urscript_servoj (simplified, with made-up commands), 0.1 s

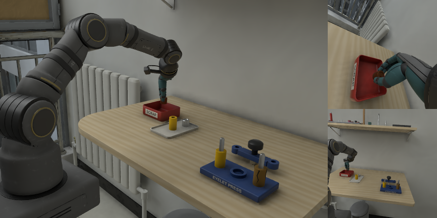R joints -13 43 -21 69 52 52 -71, 628 85 926, 0 0 -100, 71 70 0, 18, tips 12 22 104, 17 52 105, 4 54 105. Torso joints 494. Base. Camera -236 -632 1255, 73 60 -32, 64 -77 2
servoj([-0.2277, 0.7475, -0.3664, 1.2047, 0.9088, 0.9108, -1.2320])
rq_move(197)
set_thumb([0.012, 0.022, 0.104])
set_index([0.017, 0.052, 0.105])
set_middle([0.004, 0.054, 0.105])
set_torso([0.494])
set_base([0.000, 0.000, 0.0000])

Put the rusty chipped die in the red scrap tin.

servoj([-0.2276, 0.7465, -0.3653, 1.2098, 0.9100, 0.9078, -1.2354])
rq_move(244)
set_thumb([0.014, 0.043, 0.097])
set_index([0.017, 0.040, 0.100])
set_middle([0.004, 0.047, 0.102])
